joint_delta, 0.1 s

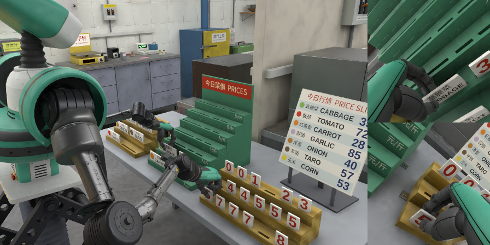R joints -7 46 -14 121 9 -51 43, 454 -260 54, 22 0 -98, 98 -2 22, 4, tips 15 36 125, 24 55 126, 6 55 126, -10 40 66, -21 39 59. L joints 32 25 -44 105 6 -77 45, 527 81 96, 10 3 -99, -99 5 -10, 15, tips 15 -32 124, 24 -61 125, 6 -61 125, -10 -41 57, -22 -40 52. Torso joints 285. Base. Camera -191 -930 662, 59 73 -35, 77 -64 -3

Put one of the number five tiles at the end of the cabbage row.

R500506505513507488501496t501507498i499499499m500497499r500500500l500500500 L518519521533542463485503t500501500i500498500m500499500r500501504l500501504 B500500500
